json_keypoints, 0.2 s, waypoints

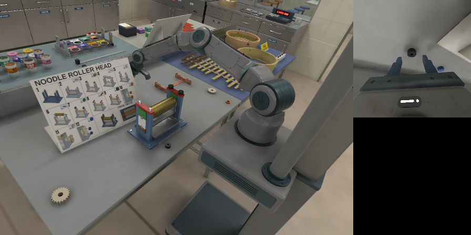R 812 29 37, 37 20 -91, -49 87 0, 56. Base. Camera -50 713 717, 44 -64 -63, -76 -64 12
{"arm": {"points": [768.0, 4.4, 146.3, 830.7, -4.3, 37.6, 793.9, 61.8, 37.4]}, "base": [0.0, 0.0, 0.000]}

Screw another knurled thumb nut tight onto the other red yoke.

{"arm": {"points": [768.0, 4.5, 130.1, 830.6, -4.4, 21.3, 794.2, 62.0, 21.3]}, "base": [0.1, 0.0, -0.001]}
